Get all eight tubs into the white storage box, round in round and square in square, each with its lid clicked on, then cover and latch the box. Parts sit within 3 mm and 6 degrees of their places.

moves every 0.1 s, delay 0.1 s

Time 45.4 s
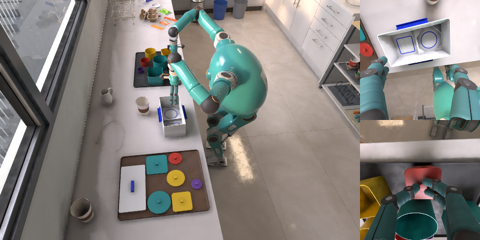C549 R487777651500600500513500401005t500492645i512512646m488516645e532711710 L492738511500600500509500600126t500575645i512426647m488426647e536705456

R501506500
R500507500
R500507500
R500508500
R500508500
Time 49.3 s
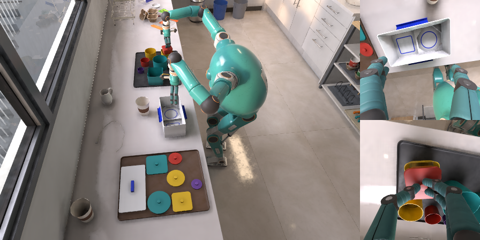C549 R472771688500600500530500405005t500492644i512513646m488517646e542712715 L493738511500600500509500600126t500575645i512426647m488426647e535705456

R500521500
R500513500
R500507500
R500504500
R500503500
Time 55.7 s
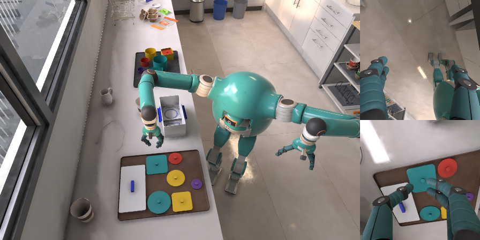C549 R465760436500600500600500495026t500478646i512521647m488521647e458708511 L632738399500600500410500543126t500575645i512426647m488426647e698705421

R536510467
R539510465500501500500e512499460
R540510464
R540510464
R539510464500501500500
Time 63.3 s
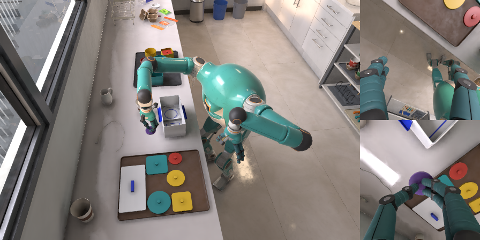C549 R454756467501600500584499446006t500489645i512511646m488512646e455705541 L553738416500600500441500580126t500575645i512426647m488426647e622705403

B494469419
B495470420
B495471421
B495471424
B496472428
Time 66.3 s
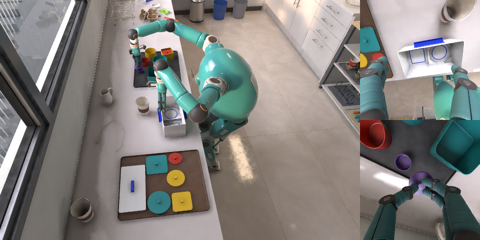C549 R420766624500600500561500421006t500489645i512511646m488512646e482713664 L476738496500600500506500600126t500575645i512426647m488426647e521705443

R490524518500492500500e499512503
R495522507
R499515502
R500509500
R500505500
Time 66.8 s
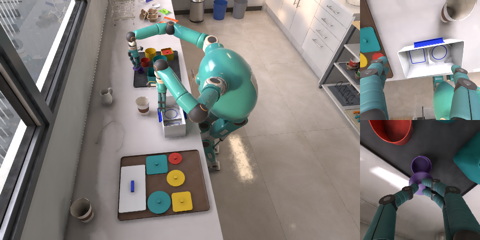C549 R415777633500600500571499430006t500489645i512511646m488512646e482719666 L476738496500600500506500600126t500575645i512426647m488426647e521705443

hold
hold
hold
R508500507
R516501513
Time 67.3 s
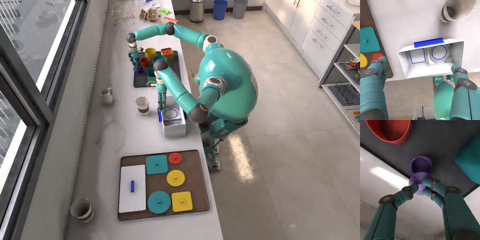C549 R416778634500600500571500430006t500489645i512511646m488512646e483719668 L476738496500600500506500600126t500575645i512426647m488426647e521705443

R516504514
R512507511500500500500
R506508506
R502507501
hold
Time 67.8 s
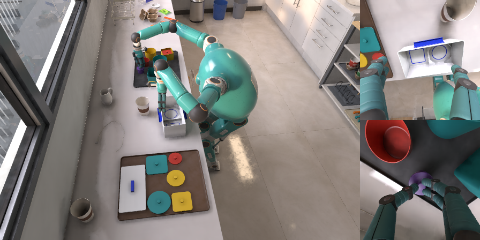C549 R422782638500600500571500430006t500489645i512511646m488512646e487720675 L476738496500600500506500600126t500575645i512426647m488426647e521705443

R500501500
hold
hold
R500501500
R499501500
R499503500
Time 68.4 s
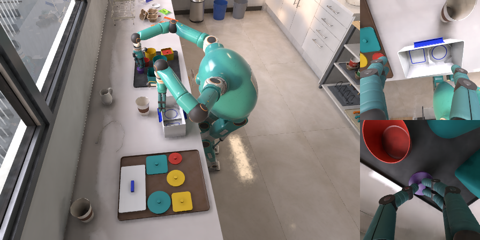C549 R422782638500600500571500430006t500489645i512511646m488512646e487720675 L476738496500600500506500600126t500575645i512426647m488426647e521705443

R500504500
R500505501
R500506501
R500506500
R500507500
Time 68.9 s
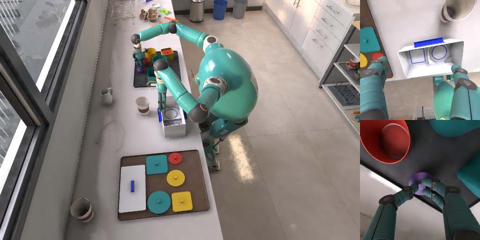C549 R421784639500600500571500430006t500489645i512511646m488512646e486721675 L476738496500600500506500600126t500575645i512426647m488426647e521705443

hold
R500507500
R500507500
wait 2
R500496501
R500483502
R498466506e504482500
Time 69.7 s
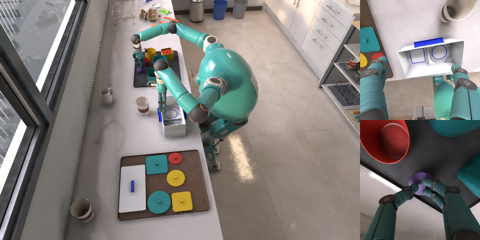C549 R421784639500600500571500430006t500489645i512511646m488512646e486721675 L476738496500600500506500600126t500575645i512426647m488426647e521705442

R498457512500501500500
R496458524500506500500
R493466534500510500500
R492481535500511500500
R494496530500509500500
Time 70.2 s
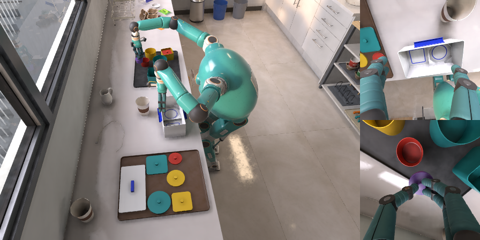C549 R419763651500600500563500423006t500489645i512511646m488512646e489713676 L476738496500600500506500600126t500575645i512426647m488426647e521705443

R497507517
R499513506501501500500t500517492i500488495
R499511500
R500506500
R500503500
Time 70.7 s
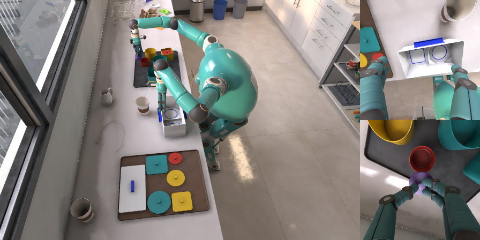C549 R418766657500600500559500419006t500489645i512511646m488512646e489715677 L476738496500600500506500600126t500575645i512426647m488426647e521705443

hold
hold
hold
R508501504
R517503509e516497518
R524506514e521497524
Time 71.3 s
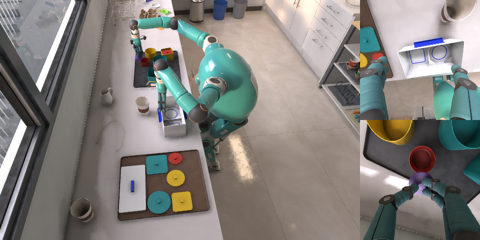C549 R419767657500600501559501419006t500489645i512511646m488512646e490715679 L476738496500600500506500600126t500575645i512426647m488426647e521705443

R525510514499500500500e522499524
R517520509
R506527503
R500527501
R499521500
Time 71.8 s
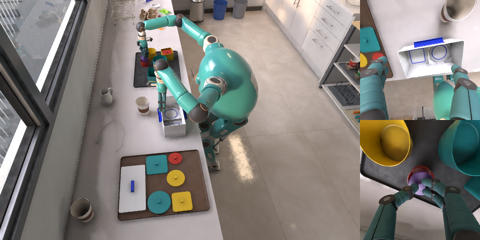C549 R428776663500600500559500419006t500489645i512511646m488512646e499716689 L476738496500600500506500600126t500575645i512426647m488426647e521705442

R500514500
R500509500
R500506500
R500504500
hold
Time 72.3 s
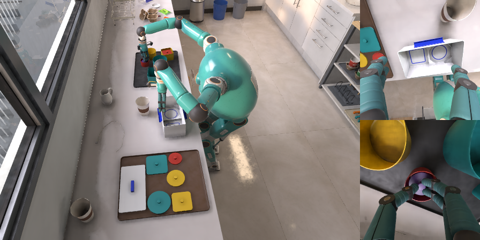C549 R428783663500600500559500419006t500489645i512512646m488512646e498720689 L476738496500600500506500600126t500575645i512426647m488426647e521705442

hold
R500501500t500509496i500494498m500493497
R500500500t500499500i500499500m500499500
R500499500t500498500i500501500m500501500
Rt500498500i500503500m500503500
R500499500t500497500i500504500m500504500
R500497500t500492500i500508500m500508500
R501495499i500508500m500507500
R501493499i500505500m500505500
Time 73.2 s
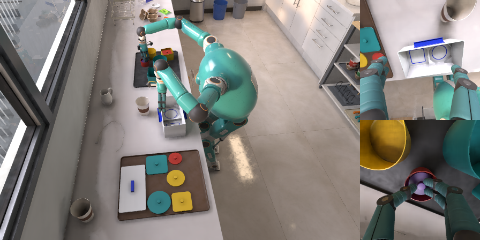C549 R428783663500600500559500419016t500484645i512516646m488517647e498720689 L476738496500600500506500600126t500575645i512426647m488426647e521705442

R501489499m500502500
R500484500
R500480500
R500481500
R500488500
